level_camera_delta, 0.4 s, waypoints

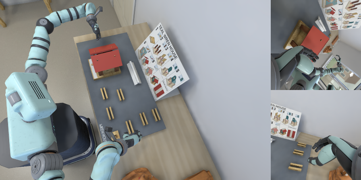R 49 780 99, -2 89 45, 100 0 4, 28, tips 13 19 105, 20 60 106, 5 60 105. L -160 799 684, 20 -46 -87, -24 -88 41, 30, tips 12 -18 104, 18 -61 105, 3 -61 105. Base. Camera 1044, 8 92 38, 100 -9 0

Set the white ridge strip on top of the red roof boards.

R500500500500500500501t500500500i500500500m500500500 L557487450544521483502t500502500i500499500m500500500 B500500500
